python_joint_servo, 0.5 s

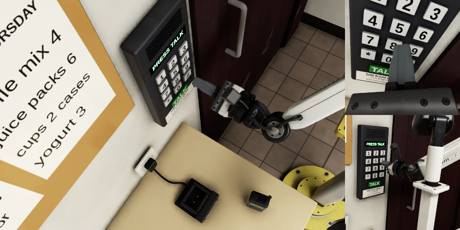R joints -53 4 118 -112 60 102, 513 286 414, 100 -1 0, -1 -90 44, 0. Camera 306 555 1025, 32 -26 -91, -81 -57 -12
arm.servo_j([-0.931, 0.078, 2.061, -1.948, 1.050, 1.784])
arm.gripper.move(0.000)

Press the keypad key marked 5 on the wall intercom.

arm.servo_j([-0.884, 0.124, 2.007, -1.979, 1.006, 1.794])
